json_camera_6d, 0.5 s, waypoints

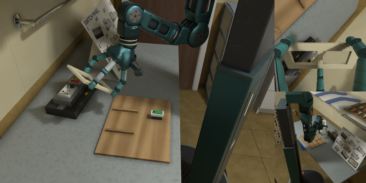R -132 -32 754, -68 72 13, -65 -50 -58, 127, tips 0 -78 152, 67 39 152, -53 30 154. Base. Camera 572, 2 -81 -59
{"arm": {"position": [-0.132, -0.032, 0.754], "rotation": [0.350, 0.478, -0.805, -0.645, -0.500, -0.577], "gripper": 0.127, "thumb": [0.000, -0.078, 0.152], "index": [0.067, 0.039, 0.152], "middle": [-0.053, 0.030, 0.154]}, "base": [0.000, 0.000, 0.000]}

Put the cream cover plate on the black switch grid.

{"arm": {"position": [-0.167, -0.050, 0.777], "rotation": [-0.239, 0.182, -0.954, -0.714, -0.698, 0.045], "gripper": 0.113, "thumb": [0.000, -0.076, 0.153], "index": [0.064, 0.037, 0.153], "middle": [-0.030, 0.018, 0.153]}, "base": [0.001, 0.000, 0.000]}
